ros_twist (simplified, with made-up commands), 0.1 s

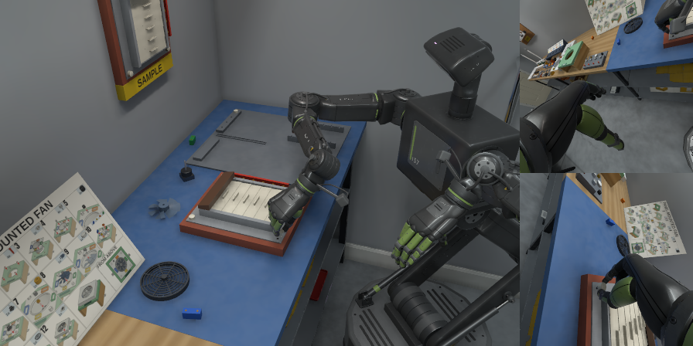R 532 -4 869, 13 -27 -95, 93 36 3, 5, tips 16 32 124, 16 60 125, 7 45 63, -10 42 56, -22 42 50. L 322 301 1000, 0 0 -100, -100 0 0, 96, tips 15 12 123, 21 -106 124, 4 -106 125, -13 -107 122, -28 -104 102. Base. Camera 881 940 1744, -25 -79 -56, -95 32 -3

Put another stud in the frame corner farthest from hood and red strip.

right_twist: {linear: {x: 0.000, y: 0.000, z: 0.000}, angular: {x: 0.00, y: 0.00, z: 0.00}}
right_gripper: {position: 0.000}
right_thumb: {thumb_x: 0.000, thumb_y: 0.000, thumb_z: 0.000}
right_index: {index_x: 0.000, index_y: 0.000, index_z: 0.000}
right_middle: {middle_x: 0.000, middle_y: 0.000, middle_z: 0.000}
right_ring: {ring_x: 0.000, ring_y: 0.000, ring_z: 0.000}
right_little: {little_x: 0.000, little_y: 0.000, little_z: 0.000}
left_twist: {linear: {x: 0.000, y: 0.000, z: 0.000}, angular: {x: 0.00, y: 0.00, z: 0.00}}
left_gripper: {position: 0.096}
left_thumb: {thumb_x: 0.000, thumb_y: 0.000, thumb_z: 0.000}
left_index: {index_x: 0.000, index_y: 0.000, index_z: 0.000}
left_middle: {middle_x: 0.000, middle_y: 0.000, middle_z: 0.000}
left_ring: {ring_x: 0.000, ring_y: 0.000, ring_z: 0.000}
left_little: {little_x: 0.000, little_y: 0.000, little_z: 0.000}
cmd_vel: {linear: {x: 0.000, y: 0.000}, angular: {z: 0.00}}
